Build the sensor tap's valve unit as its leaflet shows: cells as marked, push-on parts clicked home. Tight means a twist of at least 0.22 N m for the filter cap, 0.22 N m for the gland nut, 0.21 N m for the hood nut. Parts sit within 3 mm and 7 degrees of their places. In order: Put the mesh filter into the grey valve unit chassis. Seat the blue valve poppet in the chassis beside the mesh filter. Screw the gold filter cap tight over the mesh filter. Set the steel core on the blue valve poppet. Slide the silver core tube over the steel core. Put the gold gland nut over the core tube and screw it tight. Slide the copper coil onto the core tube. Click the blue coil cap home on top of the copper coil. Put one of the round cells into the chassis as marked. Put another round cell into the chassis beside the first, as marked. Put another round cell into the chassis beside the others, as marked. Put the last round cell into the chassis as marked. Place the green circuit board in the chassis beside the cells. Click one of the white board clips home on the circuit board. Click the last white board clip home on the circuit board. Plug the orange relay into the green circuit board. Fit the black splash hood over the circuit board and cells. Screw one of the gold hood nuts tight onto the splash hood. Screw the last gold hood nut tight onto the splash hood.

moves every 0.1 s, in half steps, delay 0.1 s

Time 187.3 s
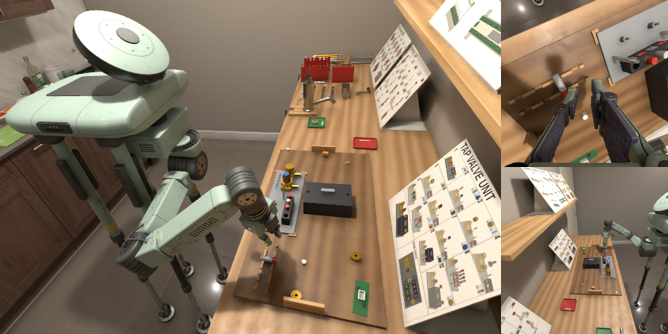C537 R493662370515595526549470581020e406649359

R482554463507446494500e469468507
R489540480503472497500e480480504
R496518491500488500500e492486502
Re500498500
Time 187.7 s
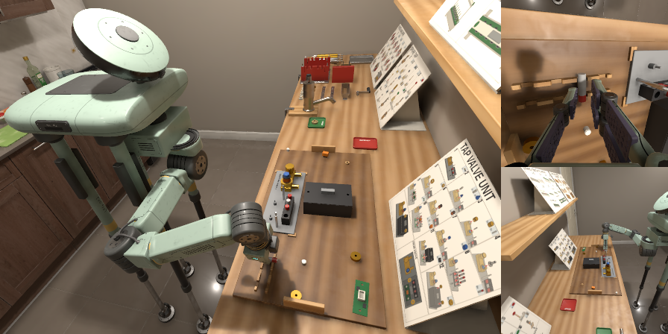C537 R490670365509594534525465590020e401645360

hold
hold
R500502502
R500506502
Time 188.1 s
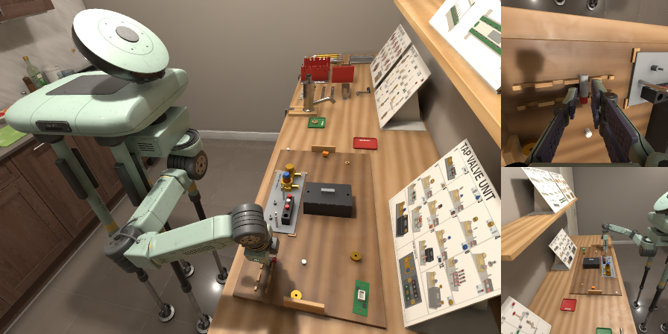C537 R490670365509594533525466590020e401645360

R500508502
R500508502
R500510502
R500510502
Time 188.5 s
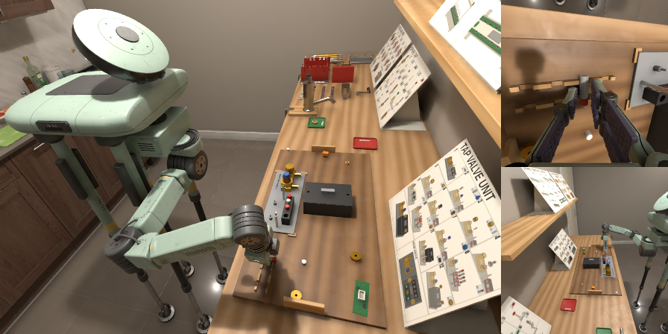C537 R490672365509594533526466590020e401646360

R501510504
R501508504
R501508504
R500508502
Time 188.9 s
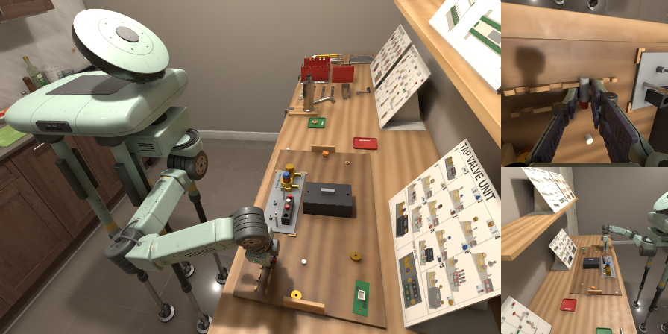C537 R490674366509594533526466590020e401647361

R500508502
R500506502
R500500500
hold
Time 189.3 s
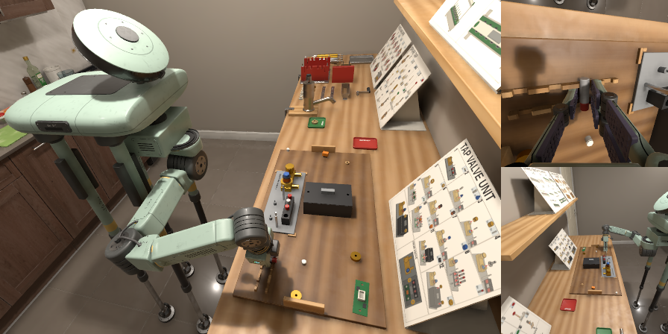C537 R490675366509594533526466590020e401648361

hold
hold
hold
hold
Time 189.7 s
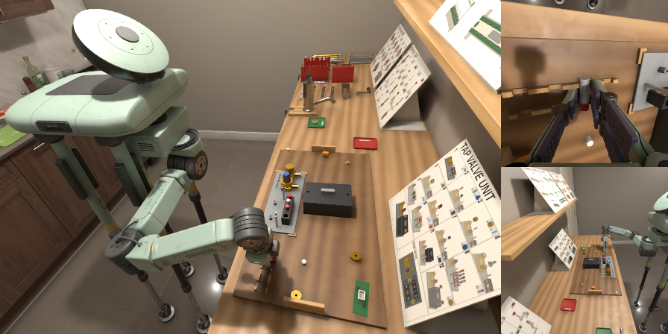C537 R490675366509594533526466590020e401647361

R500500500500500500489
hold
hold
hold
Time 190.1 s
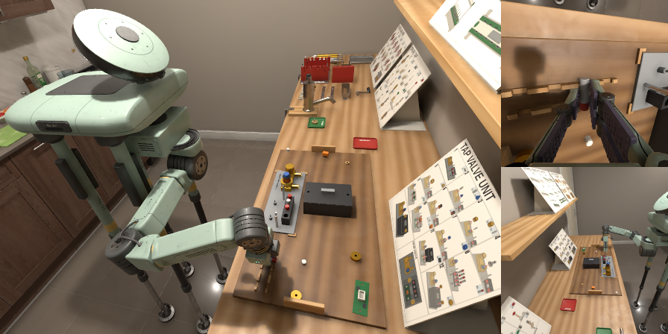C537 R490675366509594533525466590013e401647361

hold
R500502500500500500495
R500498500
R500478502
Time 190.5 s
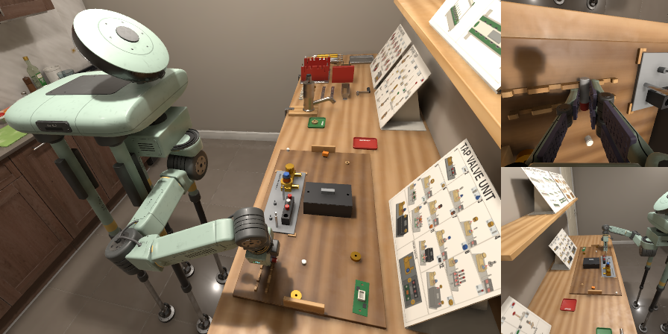C537 R490675366509594533526466590013e401647361

R503454505498504502500e503454497
R508442529498518517500e512410497
R514442556499536533500e536390498
R520446582504552548500
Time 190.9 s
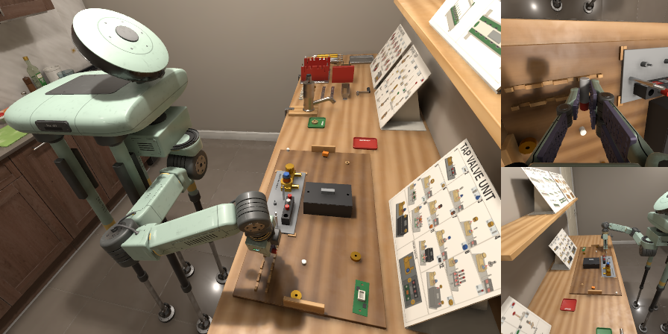C537 R492664372502595531541471586013e404632360

R525444595512564555500e578422499
R526444601521570557500
R527444603530572555500
R529450604541572546500e528474504
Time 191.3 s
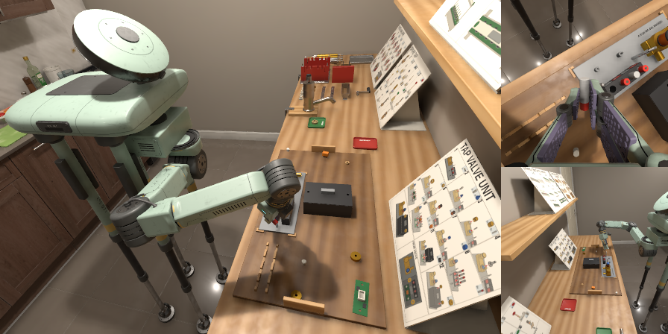C537 R497652393483587547584488553013e419617361

R530454608552576540500e497492503
R530466608562576530500e458524497
R528476602567574516500e427556493
R528484602570572501500e401584497
